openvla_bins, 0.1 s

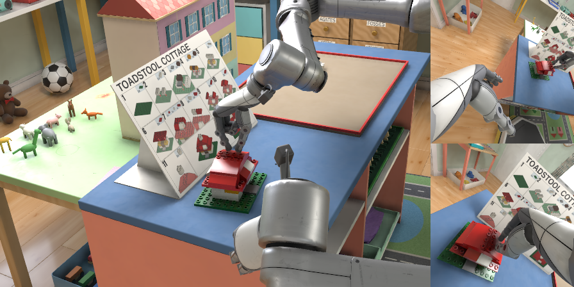R 41 4 1267, 6 88 47, -92 -13 37, 0, tips 17 39 134, 17 62 135, 7 47 80, -11 44 71. L 106 143 854, 52 16 84, 81 -40 -43, 104, tips 9 10 133, 25 -112 135, 6 -113 135, -11 -113 131. Base. Camera 716, -7 -88 -48

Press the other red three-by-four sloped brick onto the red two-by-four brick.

128 130 129 128 128 128 0 128 128 128 128 128 128 128 128 128 128 128 128 128 128 128 128 128 128 255 128 128 128 128 128 128 128 128 128 128 128 128 128 128 128
